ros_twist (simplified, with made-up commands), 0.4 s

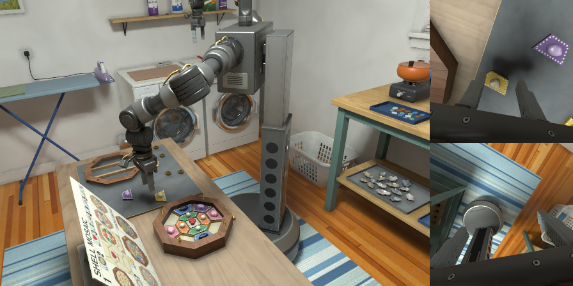R 453 -359 456, 0 0 -100, 0 -100 0, 110. L 241 651 90, 0 0 -100, 84 -54 0, 48. Base. Camera -385 1465 763, 34 -82 -46, -93 -37 -5

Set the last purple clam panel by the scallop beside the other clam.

right_twist: {linear: {x: 0.000, y: 0.000, z: 0.000}, angular: {x: 0.00, y: 0.00, z: 0.00}}
right_gripper: {position: 0.110}
left_twist: {linear: {x: 0.204, y: 0.002, z: -0.036}, angular: {x: 0.00, y: 0.01, z: -0.53}}
left_gripper: {position: 0.048}
cmd_vel: {linear: {x: 0.000, y: 0.000}, angular: {z: 0.000}}
